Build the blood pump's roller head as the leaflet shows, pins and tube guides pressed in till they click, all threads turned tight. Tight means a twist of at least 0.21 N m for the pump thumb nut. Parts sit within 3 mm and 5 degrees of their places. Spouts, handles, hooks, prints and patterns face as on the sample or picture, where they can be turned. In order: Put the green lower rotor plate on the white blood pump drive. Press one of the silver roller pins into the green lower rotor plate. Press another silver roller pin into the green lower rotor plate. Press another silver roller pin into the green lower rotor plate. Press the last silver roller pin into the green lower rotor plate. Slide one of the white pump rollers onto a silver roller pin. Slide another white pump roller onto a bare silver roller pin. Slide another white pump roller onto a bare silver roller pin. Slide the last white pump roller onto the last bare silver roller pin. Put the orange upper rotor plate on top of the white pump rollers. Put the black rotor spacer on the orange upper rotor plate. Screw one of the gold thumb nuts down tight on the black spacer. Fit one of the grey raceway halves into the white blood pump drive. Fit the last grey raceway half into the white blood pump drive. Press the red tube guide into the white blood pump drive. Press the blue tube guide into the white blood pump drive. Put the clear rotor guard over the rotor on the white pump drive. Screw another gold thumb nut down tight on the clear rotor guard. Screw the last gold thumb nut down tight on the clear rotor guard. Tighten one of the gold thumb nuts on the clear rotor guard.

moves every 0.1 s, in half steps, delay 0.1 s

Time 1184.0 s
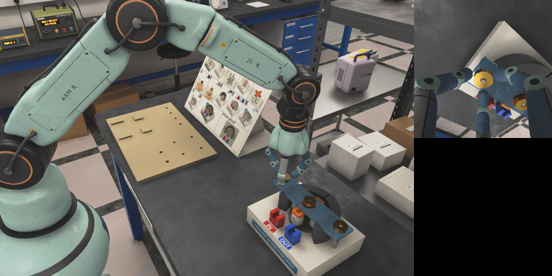C536 R548638402500600501575500433035t500475647i521513646m478513647e471537392

R500496500500400500500
R500498500500426500500
R500498500500466500500
hold
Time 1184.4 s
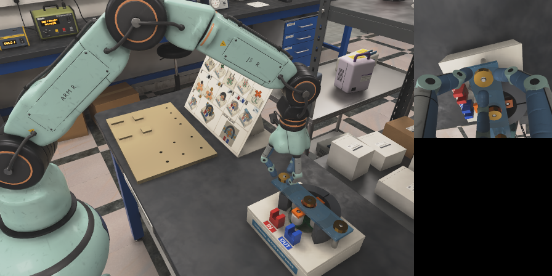C536 R548637402500600501598500480035t500475647i521513646m478513647e471537392

hold
R503498497t500499500i501500501m499500500
R509484484t500498500i502500501m498500500
R519470468500498500500
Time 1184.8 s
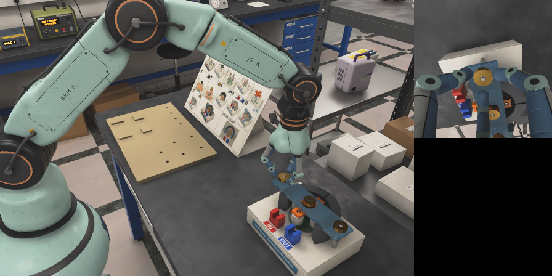C536 R549636401500600501598500480036t500474647i522513647m478513647e471537391

R525472458500488500500i501500500
R528482452500476500500
R528492452500468500500
R528494452500464500500
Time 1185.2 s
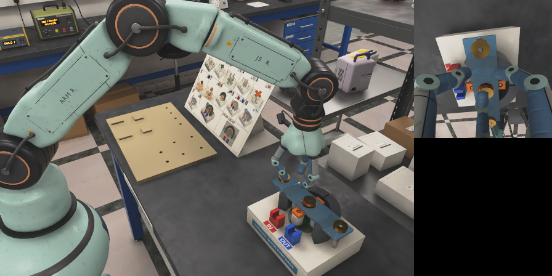C536 R555631391500600501600500496038t500473647i523513647m476513647e473539387

R527496454497464500500
R527498454497462500500
R527500454500462500500
R527500454500464500500
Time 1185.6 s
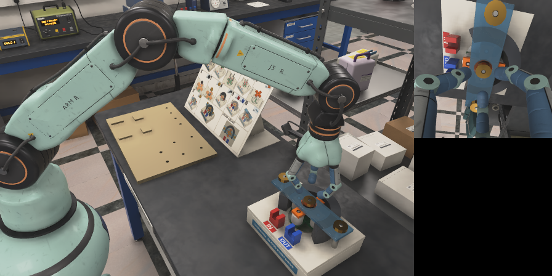C536 R560631380500600500597500524038t500473647i523513647m476513647e478543382

R528502452499464499500
R527504454500464500500
R527504454500464500500
R527506454500466500500
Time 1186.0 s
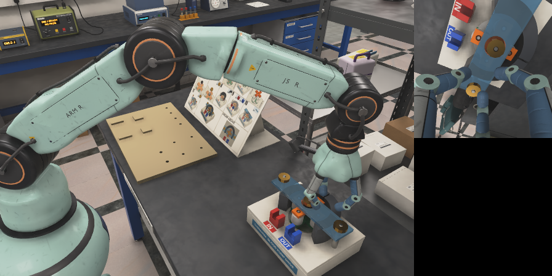C536 R566631370499600500586500550038t500473647i523513647m476513647e482550377

R527514457499480499500
R521520462
R513514477
R504504493500500500500
